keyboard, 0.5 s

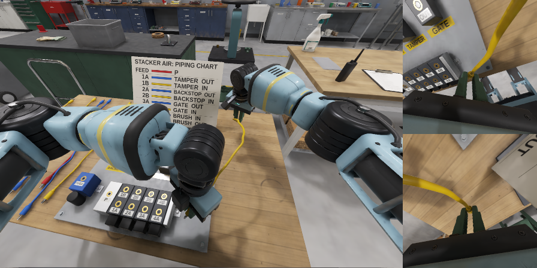R 165 424 503, 10 99 12, -78 1 63, 12. L -29 393 117, -14 98 -12, 67 0 -74, 12. Base. Head 0 46. Camera 493, 0 72 69, 100 0 0

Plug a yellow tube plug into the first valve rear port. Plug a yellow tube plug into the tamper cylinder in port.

R> x12 L> x12
